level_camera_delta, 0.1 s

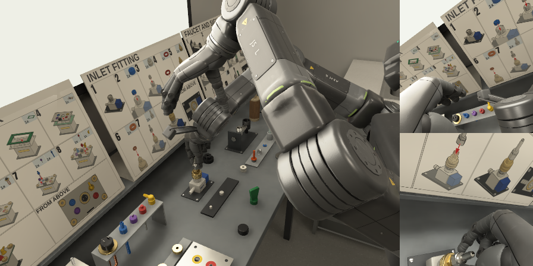R -44 538 750, 0 100 0, -35 0 94, 2, tips 9 36 124, 22 60 124, 6 45 72, -9 40 65, -21 40 58. L -22 288 601, 0 100 0, 97 0 -23, 96, tips 15 12 123, 21 -106 124, 4 -106 125, -13 -107 122, -28 -104 102. Base. Camera 638, -3 51 86, 100 6 0

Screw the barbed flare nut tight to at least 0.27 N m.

R500501500500500500498t510513495i497488495m500500500r500500499l500500500 L500500500 B500500500
